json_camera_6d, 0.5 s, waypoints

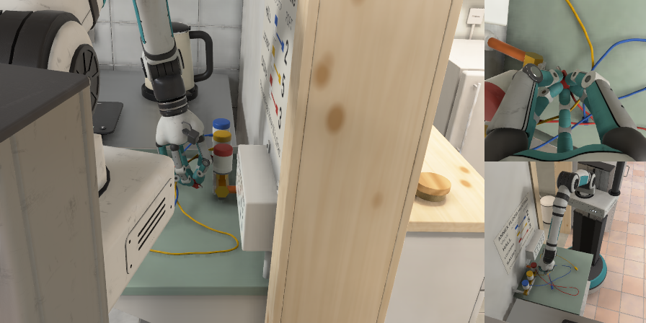R -110 34 1131, 19 91 37, -85 -3 53, 15, tips 0 -19 146, 12 -3 146, 10 11 146, -9 10 144, -11 -4 146. Base. Camera 625, 6 -88 -46
{"arm": {"position": [-0.110, 0.034, 1.131], "rotation": [-0.492, 0.413, -0.767, -0.849, -0.033, 0.527], "gripper": 0.015, "thumb": [0.000, -0.019, 0.146], "index": [0.012, -0.003, 0.146], "middle": [0.010, 0.011, 0.146], "ring": [-0.009, 0.010, 0.144], "little": [-0.011, -0.004, 0.146]}, "base": [0.000, 0.000, 0.000]}

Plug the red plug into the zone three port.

{"arm": {"position": [-0.106, 0.021, 1.113], "rotation": [-0.454, 0.429, -0.781, -0.862, 0.011, 0.507], "gripper": 0.026, "thumb": [0.000, 0.011, 0.124], "index": [-0.028, 0.009, 0.107], "middle": [-0.017, -0.022, 0.108], "ring": [0.014, -0.020, 0.111], "little": [0.027, 0.008, 0.107]}, "base": [0.000, 0.000, 0.000]}
